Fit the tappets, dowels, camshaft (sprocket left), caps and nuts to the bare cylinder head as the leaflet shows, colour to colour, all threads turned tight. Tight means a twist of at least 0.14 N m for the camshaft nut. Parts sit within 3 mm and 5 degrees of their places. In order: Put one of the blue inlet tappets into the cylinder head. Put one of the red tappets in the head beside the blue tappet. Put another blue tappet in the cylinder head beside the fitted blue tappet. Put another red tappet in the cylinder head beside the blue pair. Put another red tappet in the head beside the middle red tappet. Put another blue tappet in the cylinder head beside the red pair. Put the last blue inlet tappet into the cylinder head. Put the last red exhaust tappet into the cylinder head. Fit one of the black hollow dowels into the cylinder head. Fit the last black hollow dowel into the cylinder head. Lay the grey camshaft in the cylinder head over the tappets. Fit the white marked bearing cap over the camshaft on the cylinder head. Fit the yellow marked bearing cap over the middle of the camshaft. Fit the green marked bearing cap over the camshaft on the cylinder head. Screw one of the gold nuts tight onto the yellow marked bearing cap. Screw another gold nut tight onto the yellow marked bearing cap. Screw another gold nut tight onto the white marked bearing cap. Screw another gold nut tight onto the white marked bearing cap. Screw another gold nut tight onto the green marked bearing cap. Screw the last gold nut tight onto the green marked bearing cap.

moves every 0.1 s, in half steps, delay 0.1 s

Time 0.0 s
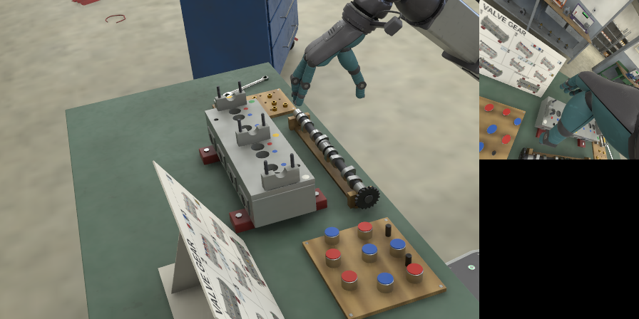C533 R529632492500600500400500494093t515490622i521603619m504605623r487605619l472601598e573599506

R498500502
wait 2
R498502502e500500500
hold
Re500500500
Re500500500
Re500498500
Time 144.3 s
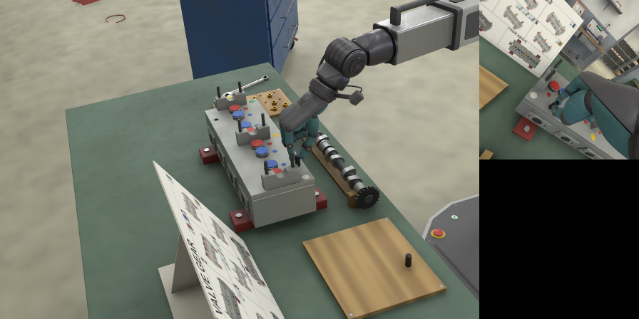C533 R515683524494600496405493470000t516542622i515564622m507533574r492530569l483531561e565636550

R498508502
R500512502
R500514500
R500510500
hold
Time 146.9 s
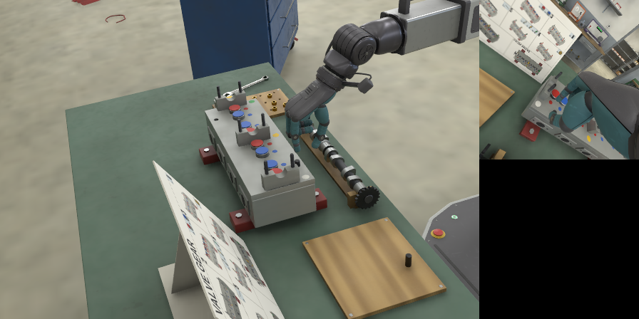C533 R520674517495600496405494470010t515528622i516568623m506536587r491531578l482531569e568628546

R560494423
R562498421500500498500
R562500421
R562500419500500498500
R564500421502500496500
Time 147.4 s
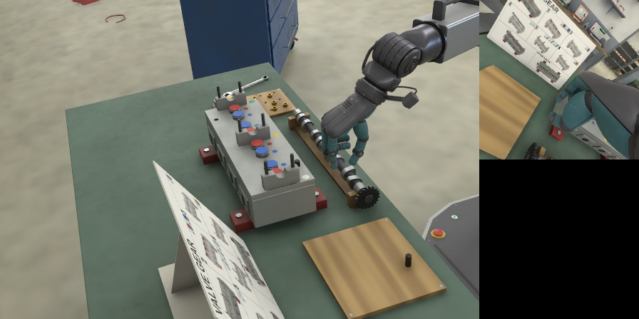C533 R538673495496600497405496470010t515528622i515568623m506536587r491531578l482532570e582627528

R562502421
R562506421500500498500
R557518426500500498500
R552534434500500496500
R540556448
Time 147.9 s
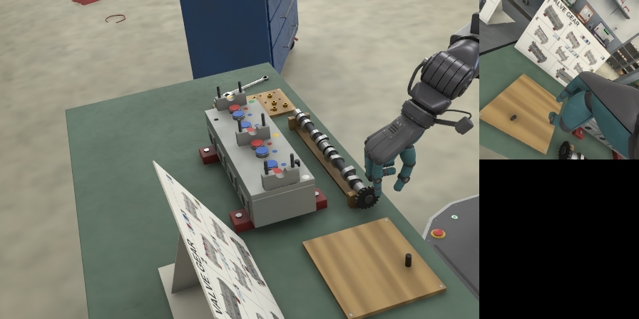C533 R555676474498600499404498471010t515528622i515568623m506536587r491531578l482532570e595628508

R526572465500500498500
R515576480
R510570487500500498500
R505554495
R502536498
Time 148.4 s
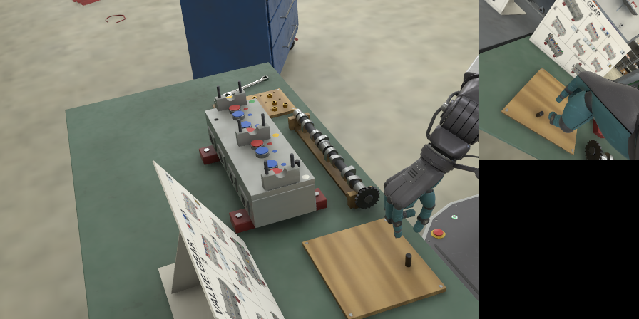C533 R562695466500600500404500471010t515528622i515568623m506536587r491531578l482532570e601643499

R500516500
hold
R498500502
hold
R498504502
R498518502
R500532502
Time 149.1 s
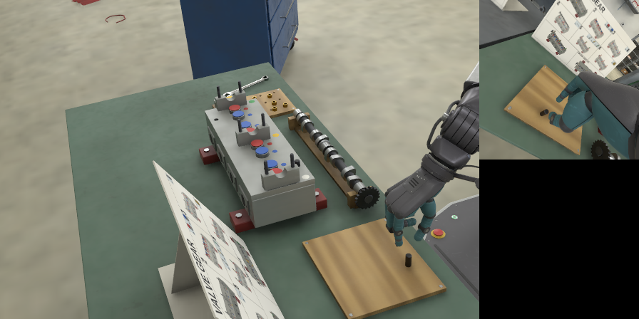C533 R562699465500600500404500471010t515528622i515568623m506536587r491531578l482532570e601647498

R500536502
R500532500
R498528502500498498500
R498522502
R498514502
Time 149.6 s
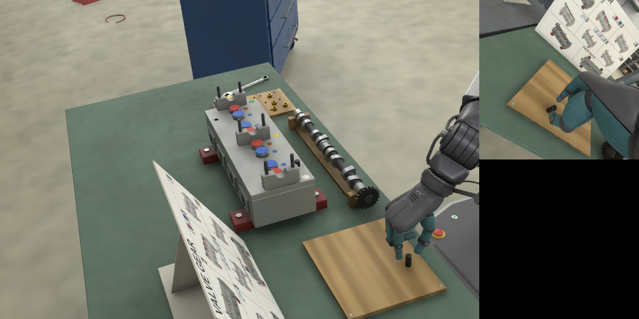C533 R562708465500600500404500470010t515528622i515568623m506536587r491531578l482532570e601655498

hold
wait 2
Rt500503500
Rt500504500i500498500
Rt500504500
Rt500504500
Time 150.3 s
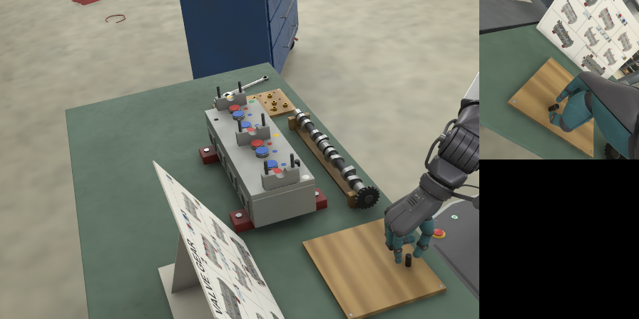C533 R562710465500600500405500470007t515530622i515568623m506536587r491531578l482532570e601656498

Rt499504500i500498500
Ri500498500
Rt500504500i501498500
Ri500496499
Rt500503500i500495499
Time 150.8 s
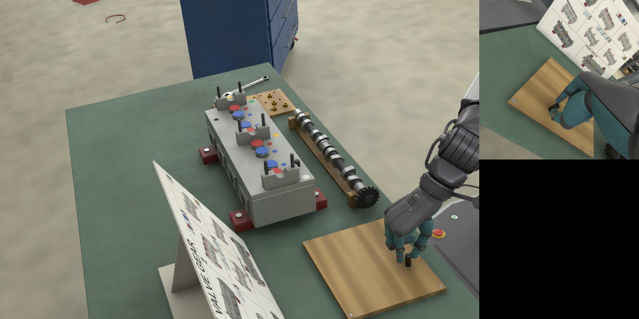C533 R562710465500600500405500470000t515535622i515565623m506536587r491531578l482532570e601656498

Rt500503500i500498499
Rt500499500i499506501
Rt501504498i500502500m500500499r500500499l501500499
Rt501505498i500498500m500498496r500499496l501499497
Rt501507497i501494499l502499496
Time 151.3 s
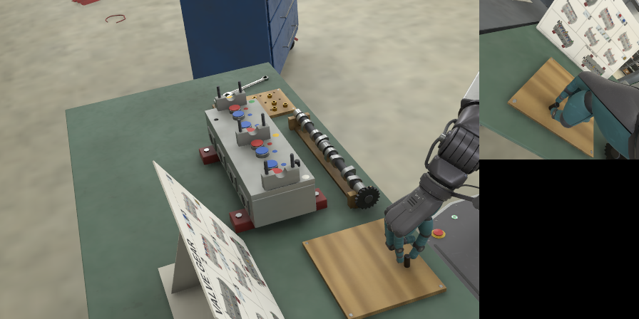C533 R562710465500600500405500470000t515537622i515565623m506536587r491531578l482532570e601656498

Rm500498496r500499496l502499496
Rt500504499i500497500m500498496r500499496l502500496
R500496500m500498496r500499496l501499496
R500488500m501499496r500499496l501500497
R498476502t500506499i501494499m501499496r500499496l500500497
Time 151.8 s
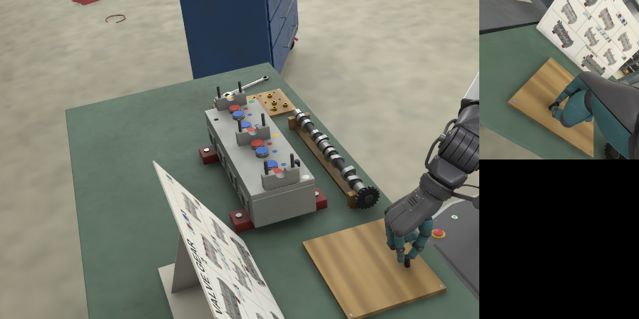C533 R562709465500600500405500470000t516540621i516563622m506534581r492530573l483531564e601656498

R498464502t500507498i501494499m500499496r500499496
R498446502t500508498i501494499m500499496r500499496l500500498
R498426502t501509497i501494499m500499496r500500496l501500498
R498410502t501509497i501493499m500499496
R498400502t501510496i501492498m500499496r500500497l501501499
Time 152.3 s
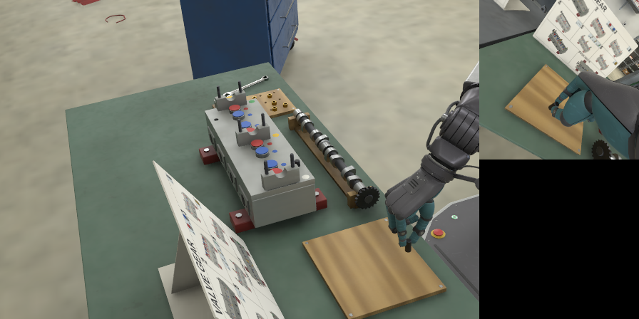C533 R562697465500600500405500470000t515540622i516562622m507533577r492529568l483530559e601645499

R493400507t501511496i501491498m500499496r500500497l500501499
R484404518t501512496i501489498m500500496r500500497
R469422537t501512495r500500497
R455442553i502488497l501500500
R444466568m500500499
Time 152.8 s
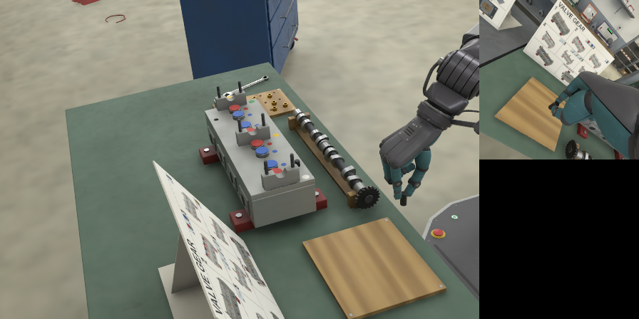C533 R559671470500600500405500470000t515541622i516562622m507533571r492529565l483531557e598623502

R436484577
R434496581
R432500582
R432500582
R432498582
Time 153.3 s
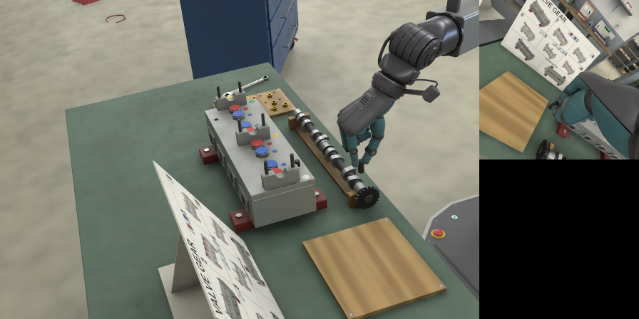C533 R542666490501600500405501470000t515541621i516562622m507533571r492529564l483531557e584619520

R432500582
R434500583
R434500583
R432500582
R432500582
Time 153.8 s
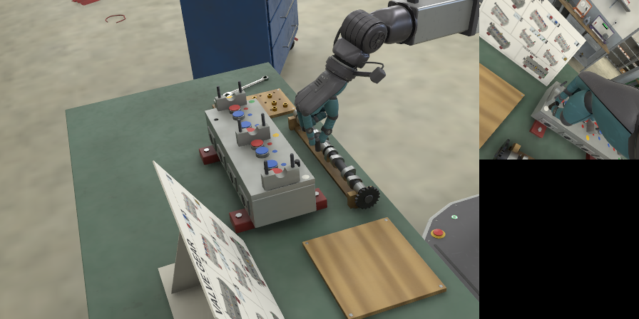C533 R523666513501600500405501470000t515541621i516562622m507533571r492529564l483531557e569619539

R432500582
R434500583
R434500583
R432500582
R432500582
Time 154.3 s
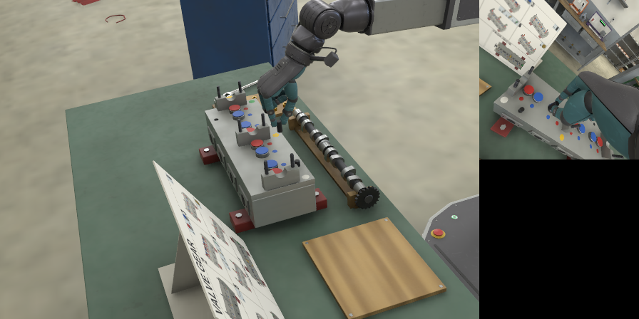C533 R505666536501600500405501470000t515541621i516562622m507533571r492529564l483531557e552619558

R434500583
R434500581
R434500583
R433500585
R434500583
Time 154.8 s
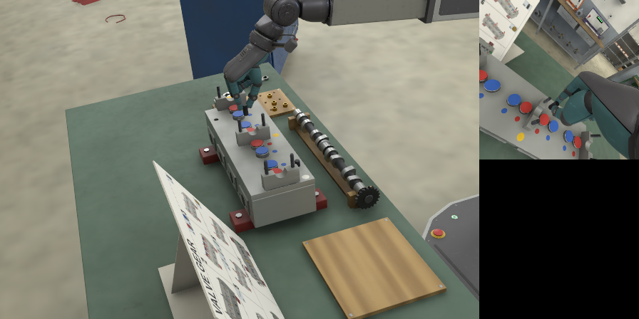C533 R486666558501600500405501470000t515541621i516562622m507533571r492529564l483531557e535619577

R432502582
R436508577
R446516566
R460526550
R476538529
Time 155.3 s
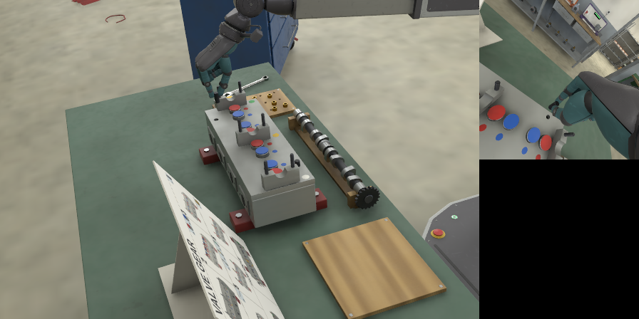C533 R469668579501600500405501470000t515541621i516562622m507533571r492529564l483531557e518621595

R490546513
R498546504
R500536500
hold
R500502500
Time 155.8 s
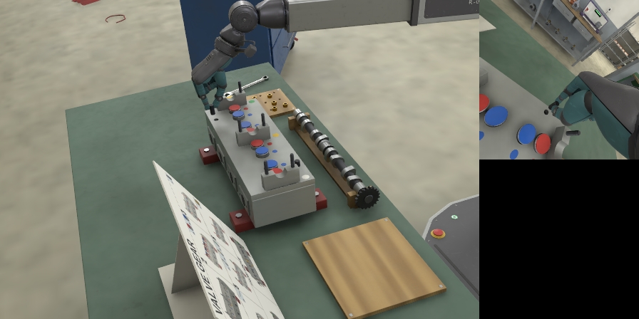C533 R465679583500600500405500470000t515541621i516562622m507533571r492529564l483531557e516630598

hold
hold
hold
R505510505496500503500t502512495i501489497
R513518510493500507500
R509516507
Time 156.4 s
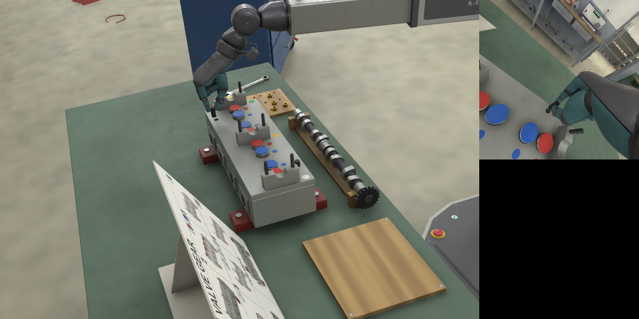C533 R466681584498600498405498470000t516541621i516563622m507533571r492529564l483531557e517632599

R502512502
R498508502
R496506502
R498508500
R500510500
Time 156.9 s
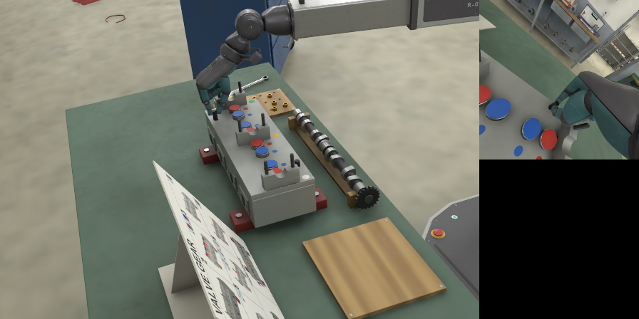C533 R467684585497600497405496470000t516541621i516562622m507533571r492529564l483531557e519635600

R500514500
R500512500
R500508500
hold
hold
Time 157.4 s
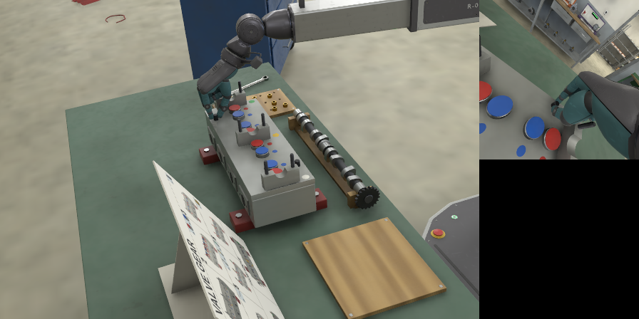C533 R467687585497600497405496470000t516541621i516563622m507533571r492529564l483531557e519638600

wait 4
R500500500
hold
hold
Rt501506498i501494499
Rt501500500i500501500r500500501
Rt500499500r499500500
Rt500499500r500500499
Rt500499500i500501500r500500499
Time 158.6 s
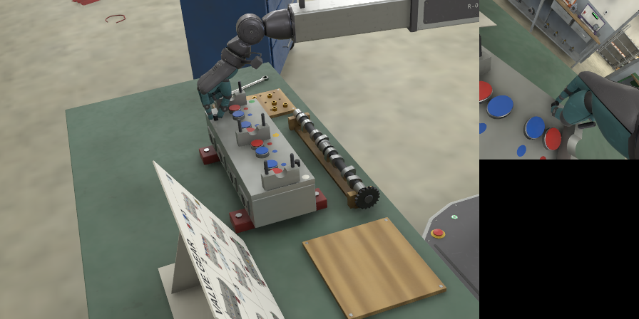C533 R467686585497600497405496470000t516540622i516565622m507533570r492529565l483531557e519638600

Rt500498500
Rt500494500i500505500m500500501r500500501l500500501
Rt499484500i499510501m500502505r500500503l499500502
Rt499476500i499514501m500502510r499502509l499500509
R500498500t499476499i499511500m500501506l500500506
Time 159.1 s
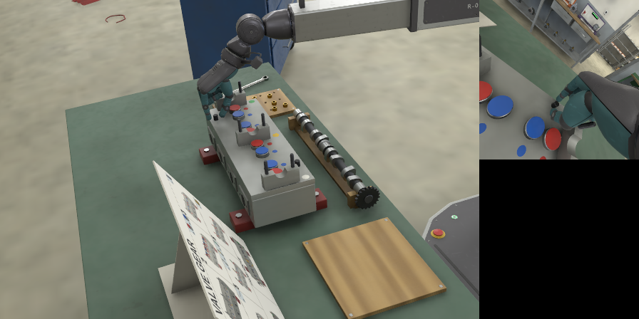C533 R467686585497600497405496470007t516531621i515572623m507534573r492529567l483531558e519638600

R500490500t500480499i500506500m500502509r499502508l500501509
R500480500t500494500i500501500m500502507l500501507
R502474498t500504500i500499500m500501506r500501503
R506474497t499507501i500498500m499501504r500500502
R521478494t500506501i500498500r500500501l500501502
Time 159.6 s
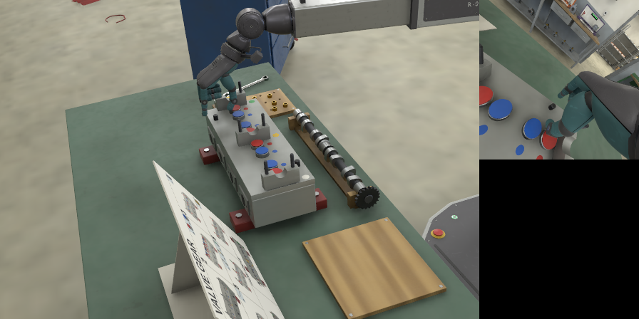C533 R467682584497600497405496470028t515515621i515579623m507536585r491531577l482532569e519635600

R538486488i500498500
R557492481i500498500
R571496476
R584498474500502498500
R592498471
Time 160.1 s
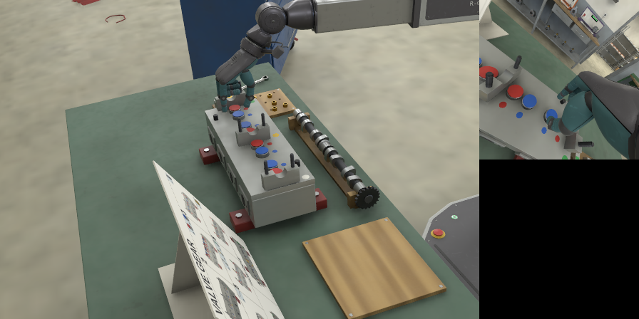C533 R482679580497600497405496470023t515519622i515577623m506536586r491531579l482532570e532632597

R592500469502500496500
R592500469
R594500469
R594502469
R594508469500500496500
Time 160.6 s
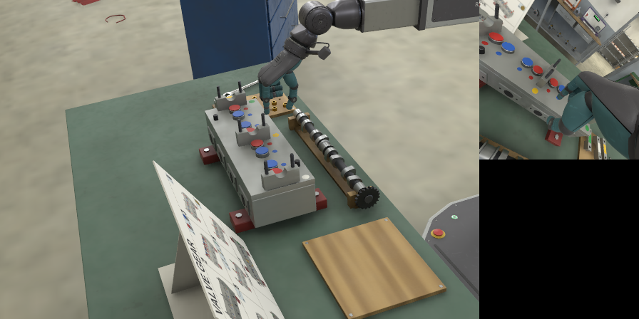C533 R509679571498600498404497471023t515519622i515576623m506536586r491531579l482532570e557631589

R590516471
R582530474
R569542476502500498500
R551552482
R534554488500500496500
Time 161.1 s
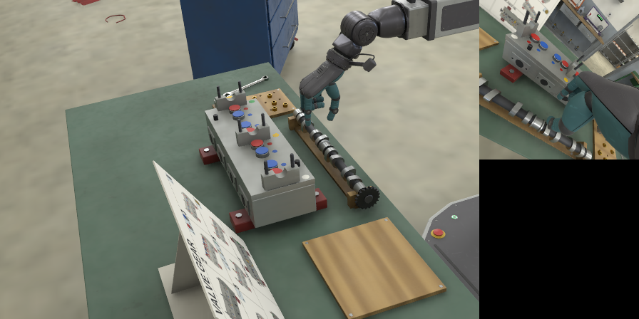C533 R532687563499600500404499471023t515519622i515576623m506536587r491531579l482532570e580636583

R519542494
R508528499
R502514500
hold
hold
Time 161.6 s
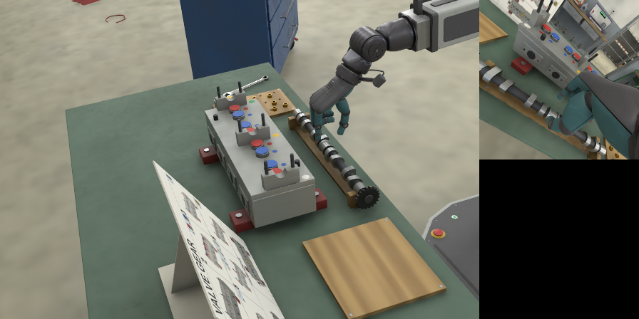C533 R536695562500600500404500471023t515519622i515576623m506536587r491531579l482532570e585644582

R498520500500498500500
R498538500t500497500i500503500
R496540500
R498536500
R498530502
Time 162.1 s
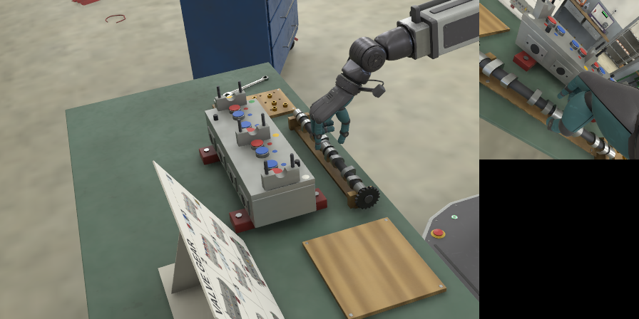C533 R535703562500600500404500470026t515516622i515579623m506536587r491531579l482532570e584649582

R498526502502500500500
R498524500
R500524500
R500516502
hold
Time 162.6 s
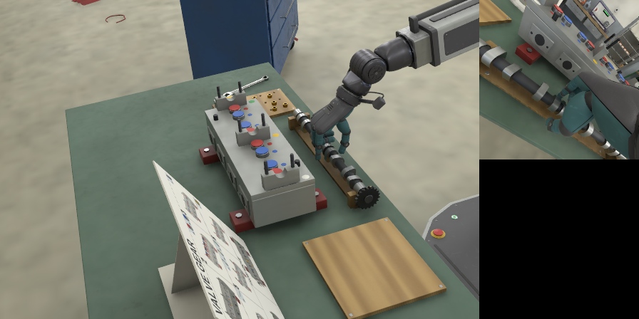C533 R536710562500600501404500470027t515516622i515579623m506536587r491531579l482532570e584655581

hold
Rt500503500i500504500
R498500500t500506500i500500499
hold
Ri500497500
Rt500503499i500495500
Rt500503500i500493501
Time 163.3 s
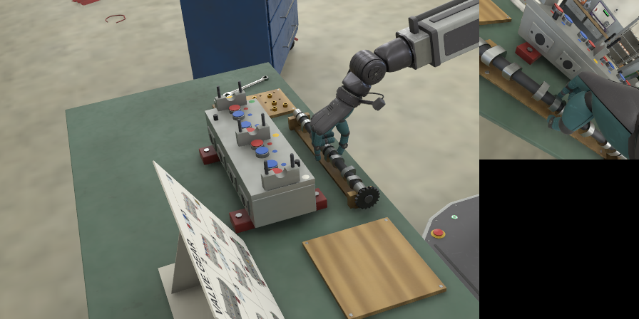C533 R535710562500600501404500470021t515521622i515579623m506536587r491531579l482532570e584655582

hold
Rt500503500i500496500
Rt500504500i500494500
Rt500504500i500492499
Rt500504500
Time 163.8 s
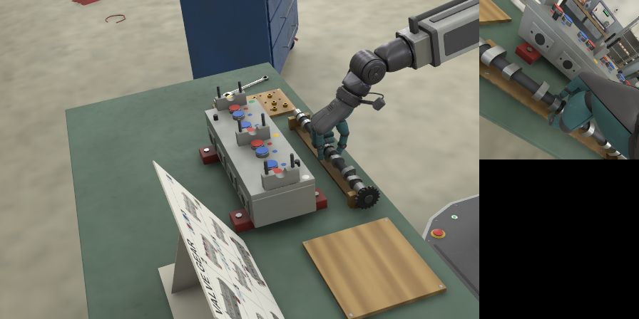C533 R535710562500600501404500470013t515526622i516571623m506536587r491531579l482532570e584655582

Rt500500499i500498500
Rt502519493i503480495m500499498r500499497l501500499
Rt504536483i507462486m501498496r500499496l501499496
Rt506546472i510451474m501498496
Rt506544473m501498496r500499496l502499496
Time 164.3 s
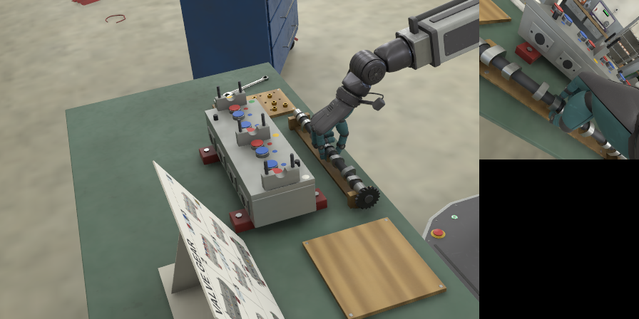C533 R535710562500600501404500471006t516529621i515565622m506535585r492531577l482532569e584656582

R500498500t506545472i510455475m500498496r500499496l502500496
R500492500m500498496r500499496l501500496
R498486500i510454474m500499496r500499496l501499496
R498482500t506545471m500499496r500499496l500499496
R500474500m500499496r500499496l500500496
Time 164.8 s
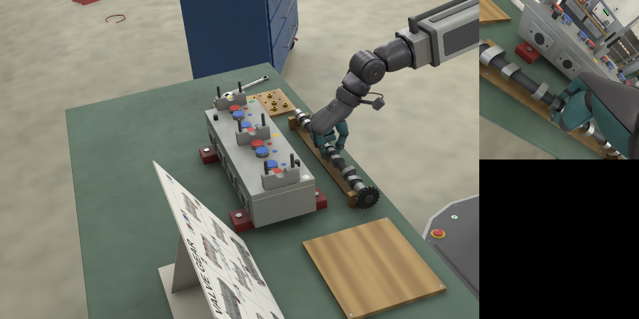C533 R535710562501600500404501471003t516530622i516563622m507533579r492529572l484531562e584655582

R500464500i510453473m500499496r500499496
R500458502t507546470m500499496r500499496l500501498
R498444502
R496442500m500500497r500500497
R496450500
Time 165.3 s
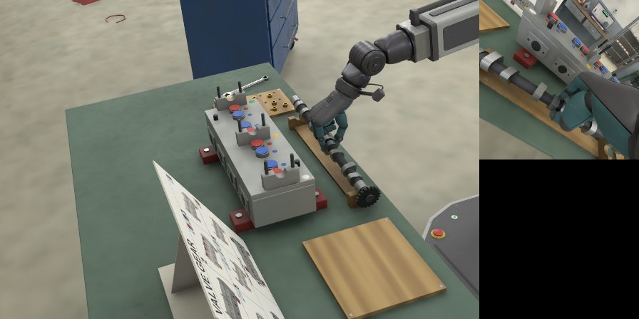C533 R535702562500600501404500471000t516532622i516562622m507531573r492528566l483531557e584649582

R494452499498500500500
R492444499i510454472m500501498r500501498
R492436499498500502500
R490424499498502502500
R488416499
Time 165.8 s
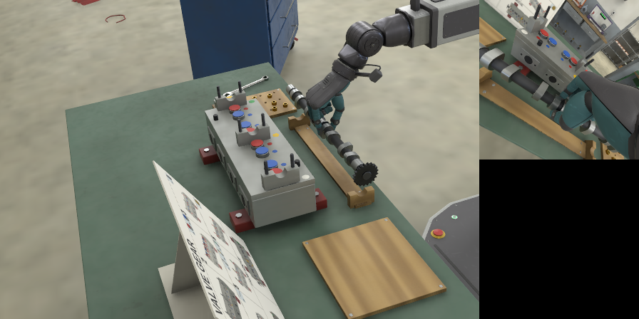C533 R533690561500600499404500470000t515533621i516562622m507532570r492528565l483531557e583639581

R482414498498502502500
R476416495
R467424492498502500500
R457432489
R445446485498502502500
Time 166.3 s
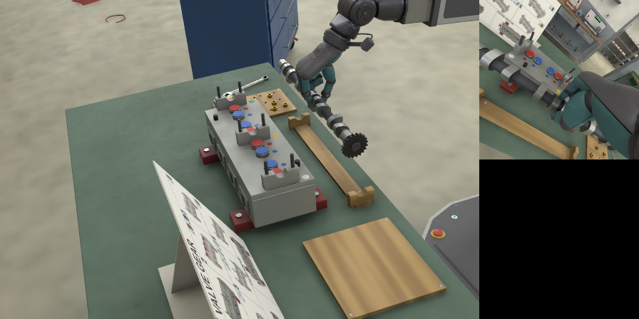C533 R527670559499600498404499472000t515533621i516562622m507533570r492529565l483531557e577624580

R436460482
R430476481
R428488479498502502500
R428494479
R432494482
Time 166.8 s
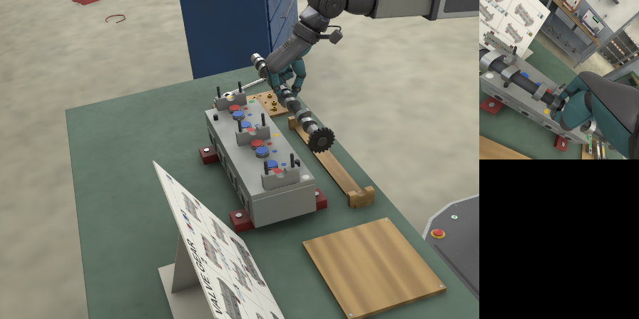C533 R509664554499600497404498474000t515533621i516562622m507533570r492529565l483531557e559618575

R441494485
R451494486
R465492490
R477492493
R490490499
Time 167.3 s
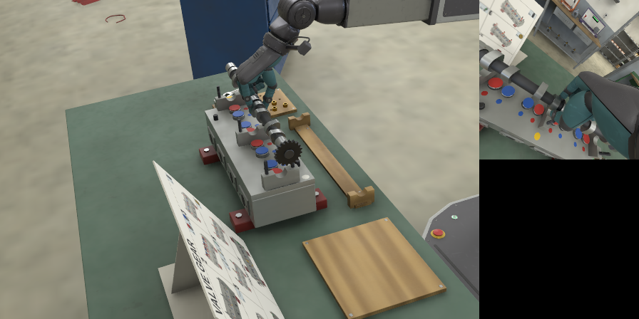C533 R494666549499600497403498474000t515533621i516562622m507533570r492529565l483531557e544619570

hold
R502486502
hold
hold
hold
R504486502
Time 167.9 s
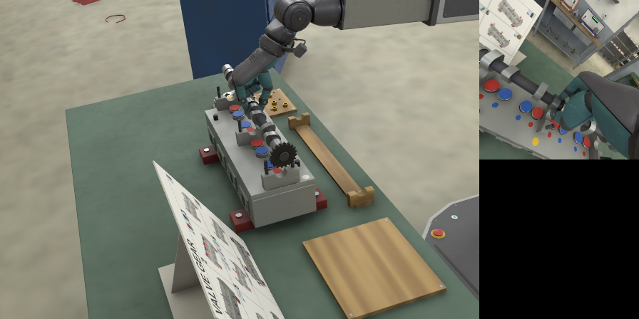C533 R492666549499600497403498474000t515533621i516562622m507533570r492529565l483531557e542620569

R505484505
hold
hold
hold
R500496502498500500500
R498508502498498498500
